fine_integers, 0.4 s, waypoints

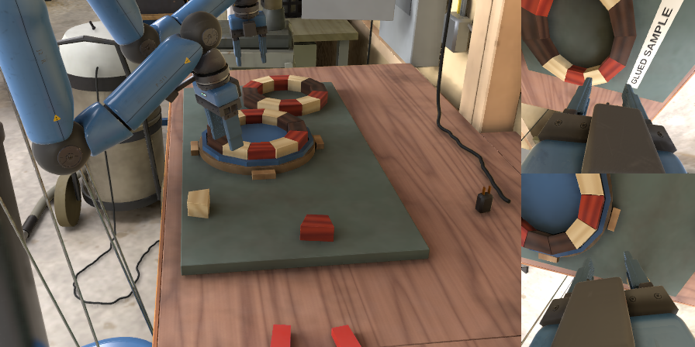R 405 -60 127, 18 6 -98, 46 -89 3, 57. L 499 433 126, 8 4 -100, -100 -4 -8, 57. Base. Camera 358 -1186 657, 9 87 -48, 99 -10 -1
40515,-6003,12654,-30183,-7385,-3035,5730,49873,43304,12585,-22024,21147,-451,5731,0,0,0

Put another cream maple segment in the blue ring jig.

39807,-12215,12577,-30295,-7376,-3065,5730,49878,43323,12567,-22022,21146,-444,5731,-1,-14,-2
